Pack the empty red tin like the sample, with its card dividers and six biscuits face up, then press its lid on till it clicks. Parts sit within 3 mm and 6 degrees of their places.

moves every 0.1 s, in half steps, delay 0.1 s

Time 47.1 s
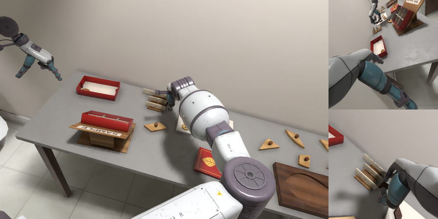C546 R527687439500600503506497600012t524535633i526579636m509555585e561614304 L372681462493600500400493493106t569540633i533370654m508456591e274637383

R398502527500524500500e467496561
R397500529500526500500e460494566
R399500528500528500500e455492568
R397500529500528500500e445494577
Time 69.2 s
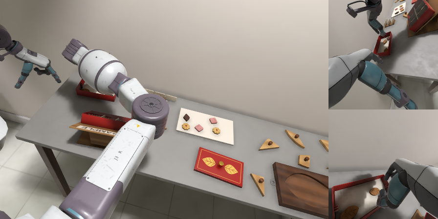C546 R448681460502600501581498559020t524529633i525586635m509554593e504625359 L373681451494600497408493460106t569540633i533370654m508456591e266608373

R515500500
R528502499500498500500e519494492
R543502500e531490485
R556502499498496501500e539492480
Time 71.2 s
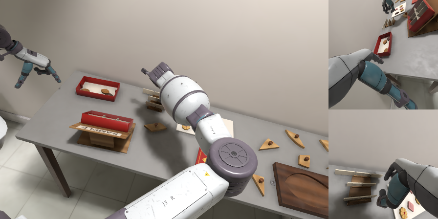C546 R537682438502600500567499574020t524529633i525586635m509554593e559613308 L373681451494600497408493460106t569540633i533370654m508456591e266608373

R569496457502494499500e532492435
R559498459501496502500e526492442
R548498465501498502500e521494450
R540502471500498500500e516502461
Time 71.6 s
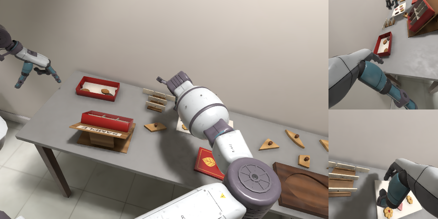C546 R551681428502600501565498576020t524529633i525586635m509554593e565612296 L373681451494600497408493460106t569540633i533370654m508456591e266608373

R531500476500498500500e513500464
R524498484e508496477
R513498490502498499500
hold
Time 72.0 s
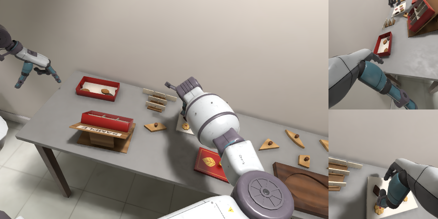C546 R557681424502600502564498577020t524529633i525586635m509554593e567612291 L373681451494600497408493460106t569540633i533370654m508456591e266608373

R500500500500500500500
hold
R500500500
hold
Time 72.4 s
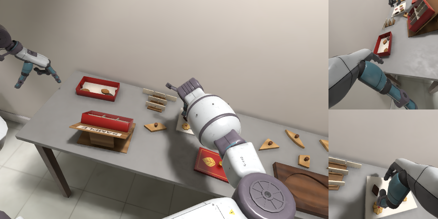C546 R557681423502600502563497577020t524529633i525586635m509554593e567612290 L373681451494600497408493460106t569540633i533370654m508456591e266608373

R500510500 L512500502
R500524500 L526502505
R500538500 L545506505
R500544500 L562506503
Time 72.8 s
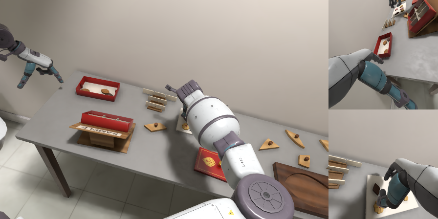C546 R557686423502600502563497577020t524529633i525586635m509554593e567615290 L379681452494600497408493460106t569540633i533370654m508456591e268620377

R500540500e499514507 L577506492
R500530500e499504503 L587504481
R502516499e500504500 L588500466
L585498454
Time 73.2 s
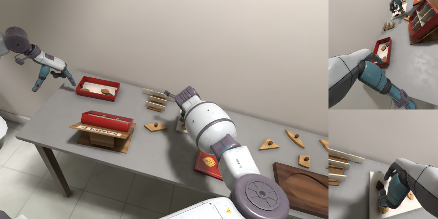C546 R557692423502600502563497577020t524529633i525586635m509554593e567617291 L397683448494600496408493460106t569540633i533370654m508456591e279647386

L586500462
L588504483
L588512514
L582516538
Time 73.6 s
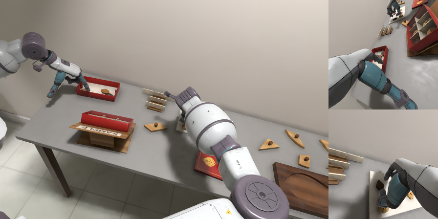C546 R557692423502600502563497577020t524529633i525586635m509554593e567617291 L416683445494600497408493461106t569540633i533370654m508456591e296662396

L570514549
L553512550
L538510541
L526510531
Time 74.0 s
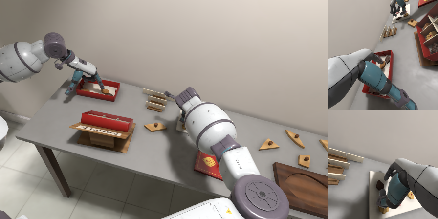C546 R558692423502600502563497577020t524529633i525586635m509554593e567617291 L428686455494600496408493461106t569540633i533370654m508456591e312669403

L512504519
L503502507
hold
hold
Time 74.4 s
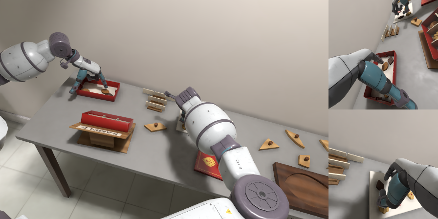C546 R558692423502600502563497577020t524529633i525586635m509554593e567617291 L430687457494600496408493461106t569540633i533370654m508456591e314670404

Rt500499500i500501500 L497506499
L498514501
L500522500503500501500
L500524500
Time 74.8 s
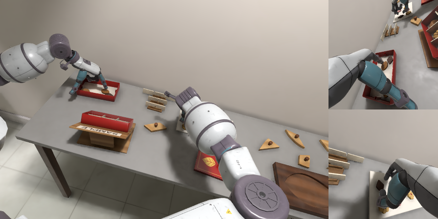C546 R558692423502600502563497577022t524529633i525587635m509554593e567617291 L430690457494600497408493461106t569540633i533370654m508456591e313671403

L499520498
L500514500
L503506501500498500500
L507504501500494500500
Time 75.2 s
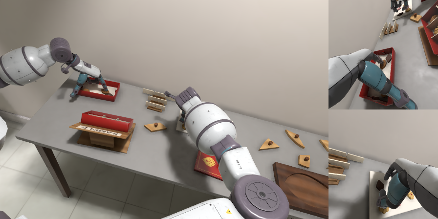C546 R558692423502600502563497577022t524528633i525587635m509554593e567617291 L430692457494600498409494460106t569540633i533371654m508456591e313672402

L512504502500492500500
L514502503500490500500
L516502502498488501500
L516502502499488503500
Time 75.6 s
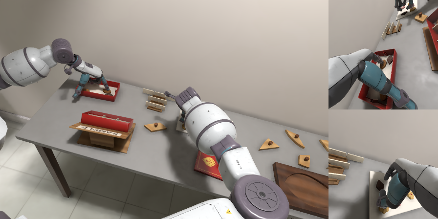C546 R558692423502600502563497577022t524528633i525587635m509554593e567617291 L432693457495600497411494454106t569540633i533371654m508456591e314673403

L517502504501486502500
L517502504500486500500
L517502504500488500500
L517502504501488502500
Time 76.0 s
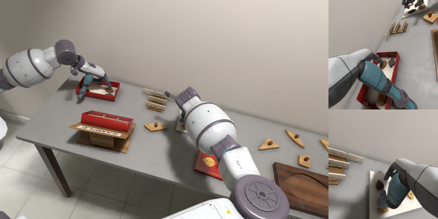C546 R558692423502600502563497577022t524528633i525587635m509554593e567617291 L437693458495600497417494445106t569540633i533371654m508456591e319675404

L514502503501488502500
R500502500 L513502501500488500500e511498506
R496508502 L512502502498492501500
R494516502 L507502501499494503500
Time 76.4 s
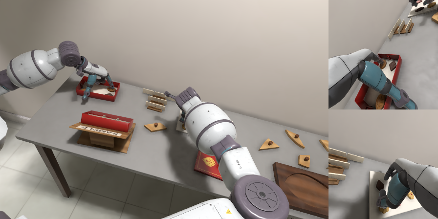C546 R557693423502600502563497577022t524528633i525587635m509554593e567617291 L439693458495600496422494438106t569540633i533370654m508456591e322675405

R496522502 L504502500
R498522501 L503500501500500500500
R498518501 L500496500
R500514500 L498490501
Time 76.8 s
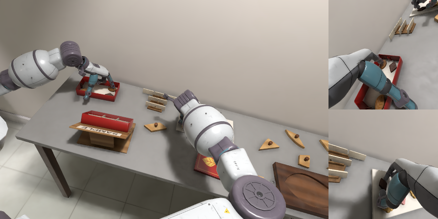C546 R557697423502600502563497577022t524528633i525587635m509554593e567619292 L440692459495600496422494437106t569540633i533370654m508456591e322675405

hold
R500502500
hold
hold
hold
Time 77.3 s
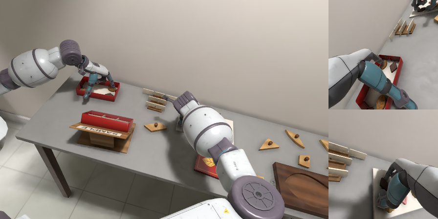C546 R557698424502600502563497577022t524529633i525587635m509554593e567620292 L440691459495600496422493437106t569540633i533370654m508456591e322675406

R500502500
hold
R500502500i500501500
hold
Ri499501500
hold
Rt500502500i500498500
Rt500505500i501495500
hold
Ri501495500
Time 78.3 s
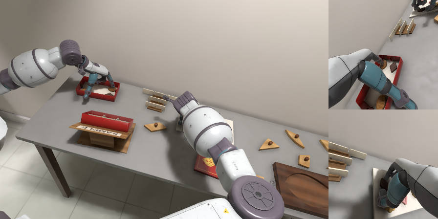C546 R557698423502600502563497577018t524531633i526585635m509554593e567620292 L440691459495600496422493437106t569540633i533370654m508456591e322675406

Ri500495500
Rt500501500i500495500
Rt500498500i500499500
R500504500t500499499i500500499m500500497
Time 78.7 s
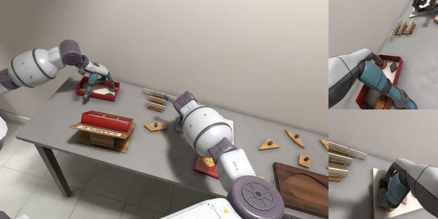C546 R557698424502600502563497577014t524532633i526581636m509554593e567620292 L440691459495600496422493437106t569540633i533370654m508456591e322675406

Rt500503499i500498499m500499496
R500502500
Rm500500496
hold
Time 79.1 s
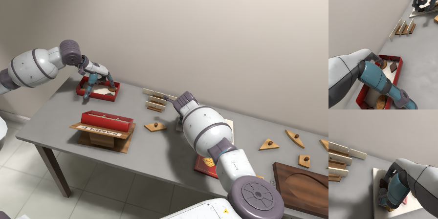C546 R557698423502600502563497577013t524534633i526581635m509553588e567620292 L440691459495600496422494437106t569540633i533370654m508456591e322675406

hold
Rt500501500m500501498 L500488500
L500474500
R500500500 L497456499
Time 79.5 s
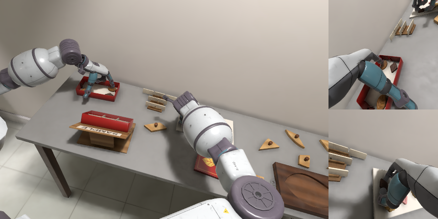C546 R556698423502600502563497577014t524534633i526581635m509555585e567620292 L440689459495600496422493437106t569540633i533370654m508456591e323674406

R500498500 L489448500
R502496499 L455458501
R500492500 L423474501
R498488501 L403486501
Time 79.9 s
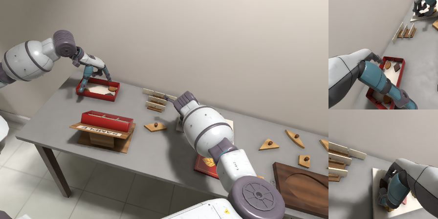C546 R557698423502600502563497577014t524534633i526581635m509555585e567620292 L431680459495600496422494437106t569540633i533370654m508456591e316669406

R498484501 L399494501
R500484500 L399498502
R500480500 L399498502
R500472500 L399500502
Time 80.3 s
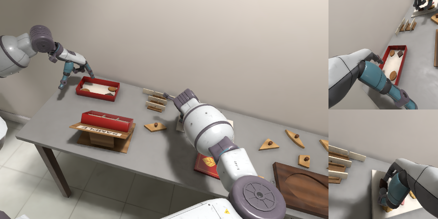C546 R557695424502600502563497577014t524534633i526581635m509555585e567619292 L411679459495600497422494437106t569540633i533370654m508456591e300663399

R494464502498498501500 L399502502e407428447
R477468507498488501500 L401504502e411412446
R458478513500478500500e498486505 L406506502e416396444
R442492517500470500500e496492510 L418506501
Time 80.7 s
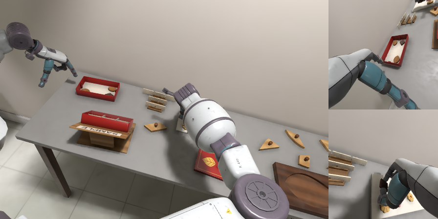C546 R552688425501600502556498583014t524534633i526581635m509555585e567616292 L387680459495600496422494437106t569540633i533370654m508456591e275642384

R433498521500466500500e493496516 L432506502
R431502522501464502500e493500516 L451506503
R429502523501464502500e492500518 L468506502
R427502523500464500500 L483504501
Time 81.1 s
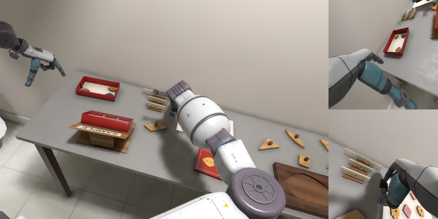C546 R539687429501600502536498593014t524534633i526581635m509555585e566615295 L376680460495600496422494437106t569540633i533370654m508456591e268622378

R423502523500464500500
R419500524501464502500
R417500525501462502500e483500537
R412500528501462502500e479496543
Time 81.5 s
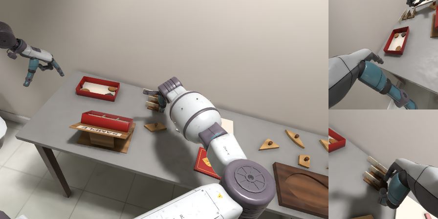C546 R521688434500600502509498600014t524534633i526581635m509555585e563617301 L375681460495600496422494437106t569540633i533370654m508456591e267616376

R408500529501464502500
R404502529498464501500
R402500529500464500500e467508557
R400498530501466502500e466508555
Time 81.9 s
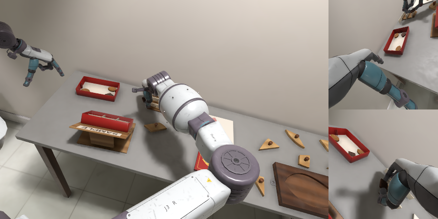C546 R498688442500600502477498597014t524534633i526581635m509555585e556617314 L375681460495600496422493437106t569540633i533370654m508456591e267616376

R397500529501468502500e463512556
R398500531501470502500e457512559
R401498532500474500500e452510561
R400502530500476500500e448514562
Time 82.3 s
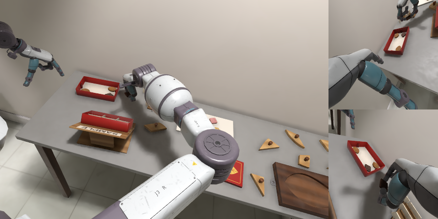C546 R479687448499600502458498591014t524534633i526581635m509555585e549619324 L375681460495600496422494437106t569540633i533370654m508456591e267616376

R397504529501476502500e448516558
R400502530501478502500e444514558
R400500530500480500500e439514557
R402500529502482499500e438512554
